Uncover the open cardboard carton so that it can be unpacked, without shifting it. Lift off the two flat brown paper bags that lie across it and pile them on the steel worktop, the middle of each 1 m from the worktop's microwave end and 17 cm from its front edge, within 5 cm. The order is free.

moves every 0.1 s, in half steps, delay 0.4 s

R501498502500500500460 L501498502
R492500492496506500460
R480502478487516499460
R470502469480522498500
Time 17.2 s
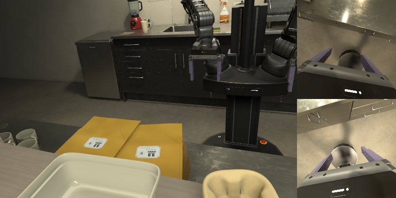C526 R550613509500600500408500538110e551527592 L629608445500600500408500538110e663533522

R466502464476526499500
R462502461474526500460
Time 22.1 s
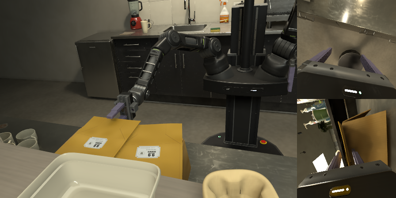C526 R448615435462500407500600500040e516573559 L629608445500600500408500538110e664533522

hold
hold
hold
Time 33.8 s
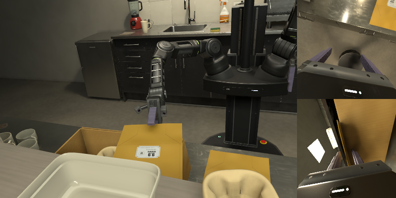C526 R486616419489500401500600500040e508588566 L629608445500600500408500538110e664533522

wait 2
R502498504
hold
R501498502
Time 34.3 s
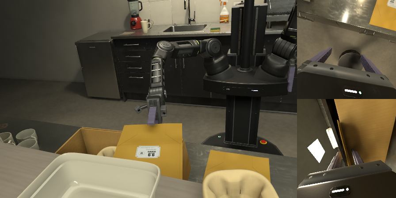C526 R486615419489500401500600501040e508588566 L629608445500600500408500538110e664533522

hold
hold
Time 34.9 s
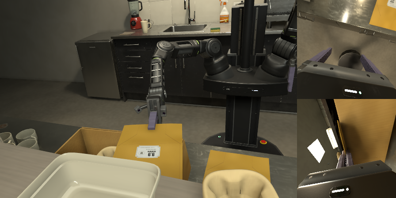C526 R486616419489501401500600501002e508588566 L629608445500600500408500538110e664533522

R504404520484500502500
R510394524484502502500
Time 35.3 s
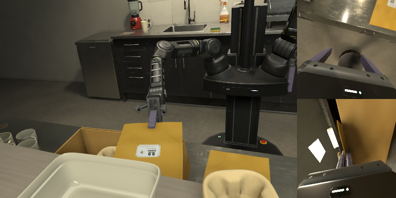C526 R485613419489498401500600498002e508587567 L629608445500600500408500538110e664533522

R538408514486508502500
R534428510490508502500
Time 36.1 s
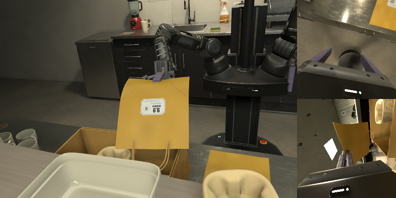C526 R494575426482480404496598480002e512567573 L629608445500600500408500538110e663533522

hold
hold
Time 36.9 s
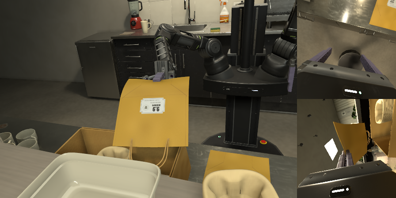C526 R494576426482479404497598479002e512567573 L629608445500600500408500538110e664533522

R583492476500510500500
R596496471503512501500
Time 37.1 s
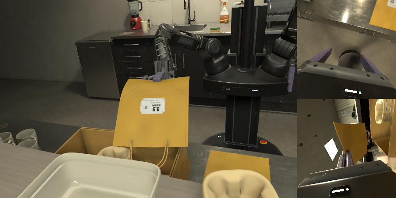C526 R494576426482479404497598479002e512567573 L629608445500600500408500538110e664533522

R600496469503512501500
R602496469502512499500
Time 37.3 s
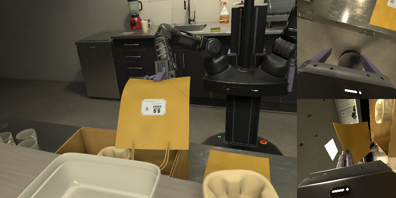C526 R496575425481479404496598479002e512566572 L629608445500600500408500538110e664533522

R602498469502512499500
R601502467504510498500
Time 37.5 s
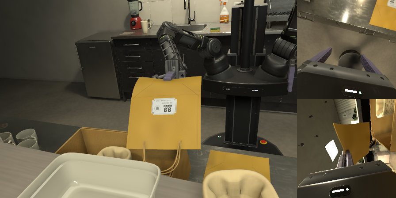C526 R505575422478479405496598479002e516564568 L629608445500600500408500538110e664533522

R597510466506508498500
R592524466506508498500
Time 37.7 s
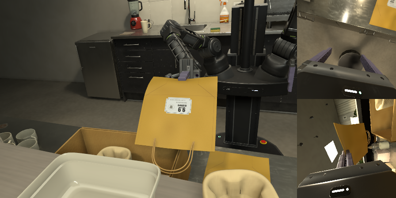C526 R516574419474479406494598480002e520562562 L629608445500600500408500538110e663533522

R580548469506508498500
R565570475506506498500
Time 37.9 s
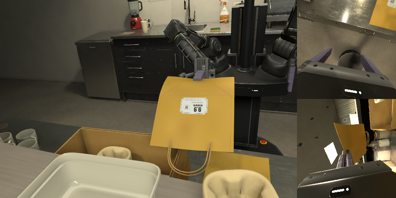C526 R527574415469480407494598481002e525561556 L629608445500600500408500538110e663533522

R543588484504504498500
R523600493506502498500
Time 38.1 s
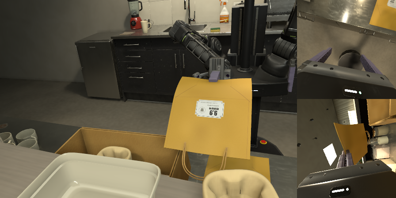C526 R540576410466483408494599484002e534564546 L629608445500600500408500538110e664533522

R514604496506500498500e504556474
R508602499507498497500e502556478
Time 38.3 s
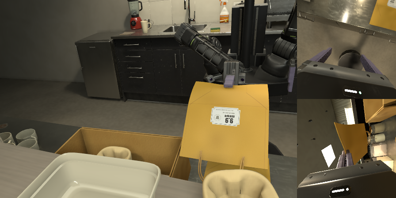C526 R547581407463485408494599486002e536566542 L630608445500600500408500538110e664533522

R506598504511498495500
R507592512518498492500
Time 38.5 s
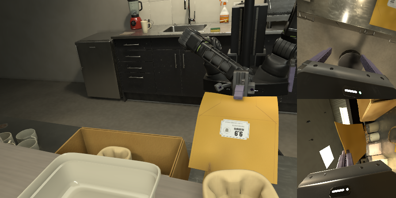C526 R553594404461488409495599489002e540574536 L630608445500600500408500538110e664533522

R511578528526500489500
R515566541531500487500
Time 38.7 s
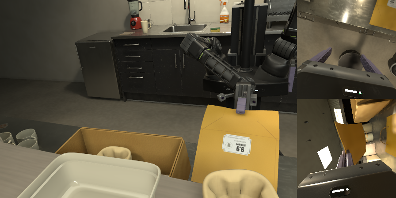C526 R554605404461490408496600491002e541580533 L630608445500600500408500538110e664533522

R515558541535500485500
R514552533535500485500
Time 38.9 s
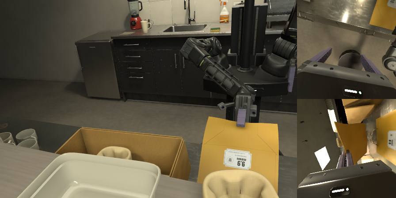C526 R555616404462496408498600496002e540583533 L630608445500600500408500538110e664533522

R513546527535500485500
R508544525535500485500
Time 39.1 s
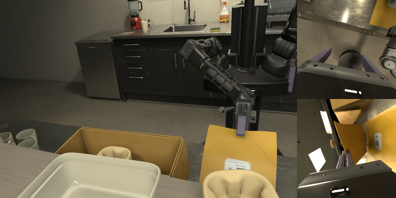C526 R556623407462504408501600504002e540582533 L630608445500600500408500538110e664533522

R506540519535500485500
R504540514535500485500
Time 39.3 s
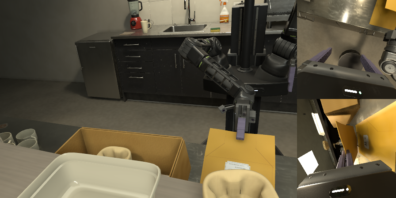C526 R557630411463518409507598517002e538580535 L630608445500600500408500538110e664533522

R504538509535500485500e506506493
R503536507533500486500
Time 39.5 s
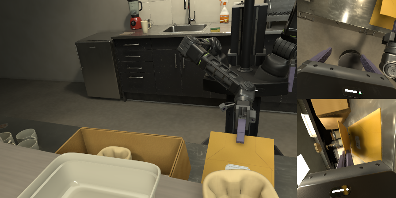C526 R559635414464532412512595529002e538578536 L630608445500600500408500538110e664533522

R503532507528500489500
R504522505520500492500
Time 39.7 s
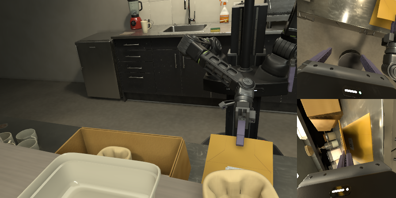C526 R559640416466545417517589541002e538576536 L630608445500600500408500538110e664533522

R502512504511500495500
hold
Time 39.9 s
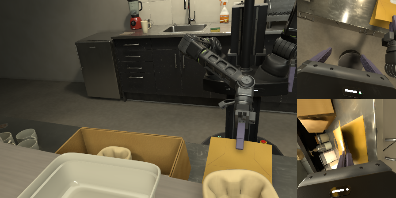C526 R560644417469557424521582553002e538576536 L630608445500600500408500538110e664533522

hold
hold
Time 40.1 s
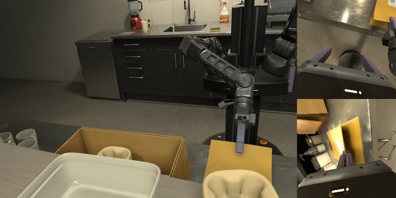C526 R560649417472568432526573563002e540578534 L629608445500600500408500538110e664533522

hold
R499498503502500499500
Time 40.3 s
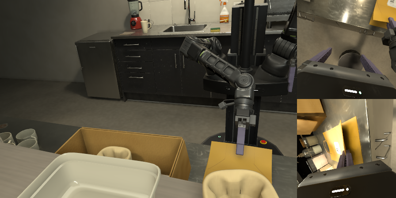C526 R560650418473570434526571565002e540578534 L630608445500600500408500538110e664533522

R497498503
R495498504
hold
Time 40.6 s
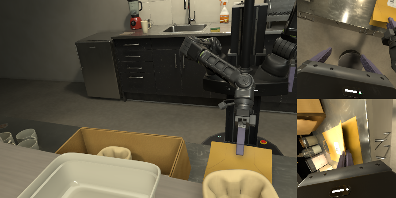C526 R560650418473570434526571565002e540578534 L630608445500600500408500538110e664533522

hold
hold
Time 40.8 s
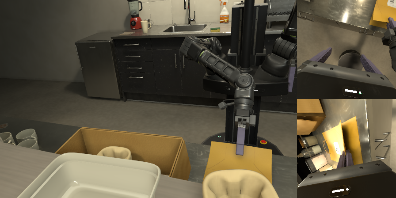C526 R560650418473571435527571566002e540578534 L630608445500600500408500538110e664533522

R501500502500500500538
hold
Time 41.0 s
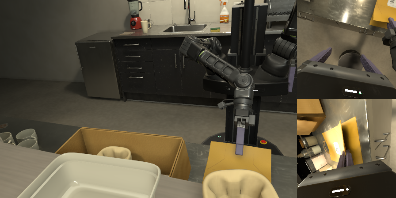C526 R560650418473571435527571566002e540578534 L630608445500600500408500538110e664533522

hold
hold
hold
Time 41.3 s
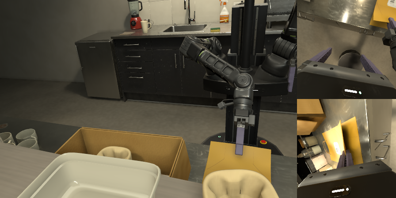C526 R560650418473571435527571566002e539578534 L630608445500600500408500538110e664533522

hold
hold
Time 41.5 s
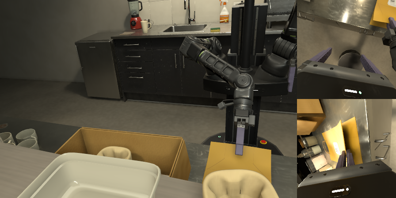C526 R560650418473571435527571566015e539578534 L630608445500600500408500538110e664533522

hold
R504496509
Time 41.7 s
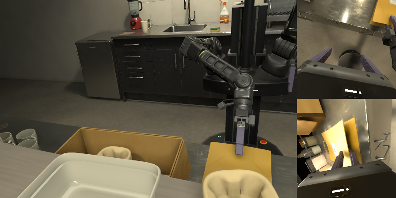C526 R560650418473571435527571566028e540578534 L630608445500600500408500538110e664533522

R510496524
R516492539
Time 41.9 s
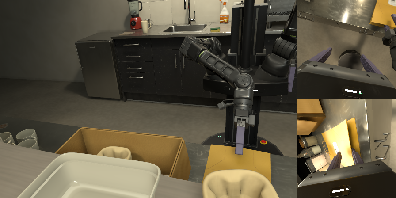C526 R560650418473571435527571566040e540578534 L630608445500600500408500538110e664533522

R519482551
R521464552
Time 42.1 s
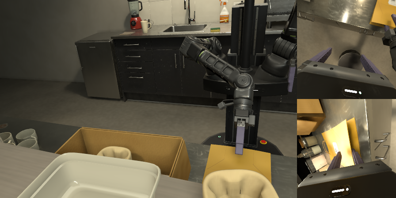C526 R560650418473571435527571566040e539578534 L630608445500600500408500538110e664533522

R518438542
R515420531e496460526
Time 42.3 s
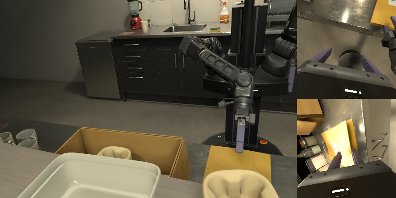C526 R561650421473571435527571566040e539577535 L630608445500600500408500538110e664533522

R509412522e499462524
R506418515500502500500e504466520
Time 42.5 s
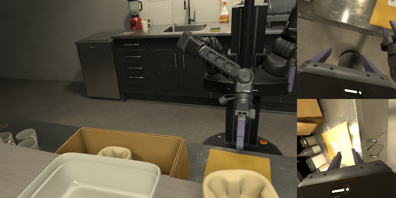C526 R563647427473571434526571565040e537574538 L630608445500600500408500538110e664533522

R506432508e505474513
R504454505
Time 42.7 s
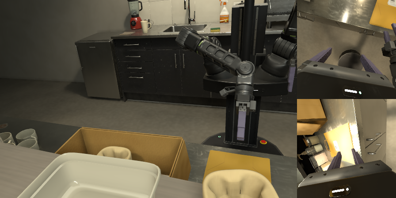C526 R565640431473570434526571565040e536569541 L630608445500600500408500538110e664533522

R501478502
hold
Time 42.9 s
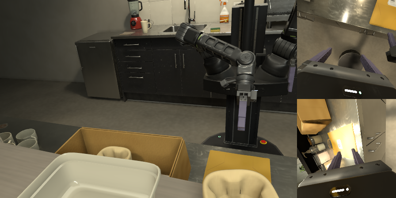C526 R566628433473570434527571565040e536562545 L630608445500600500408500538110e663533522

hold
hold
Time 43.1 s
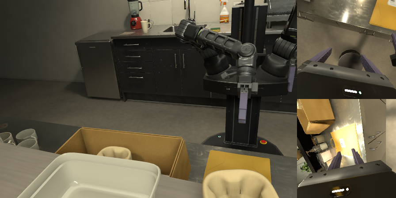C526 R567624433473570434527571565040e536561545 L630608445500600500408500538110e663533522

hold
R501498502
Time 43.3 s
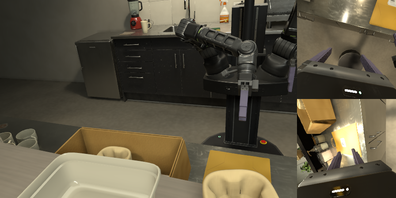C526 R567623433473571435527571565040e537560546 L630608445500600500408500538110e663533522

hold
hold
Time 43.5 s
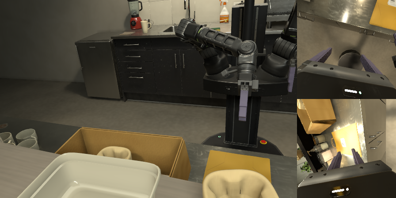C526 R567623433473571435527571565040e537560546 L630608445500600500408500538110e663533522

hold
hold
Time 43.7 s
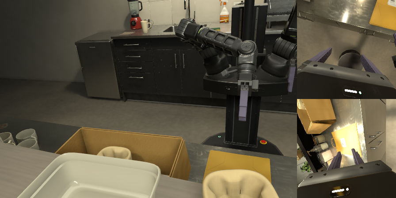C526 R567623433473570435527571565040e537560546 L630608445500600500408500538110e663533522

hold
hold
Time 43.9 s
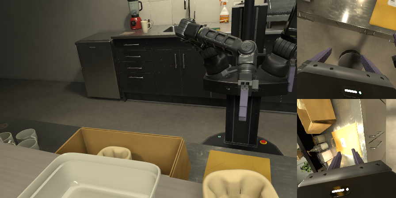C526 R567623433473570435527571565040e537560546 L630608445500600500408500538110e664533522

done
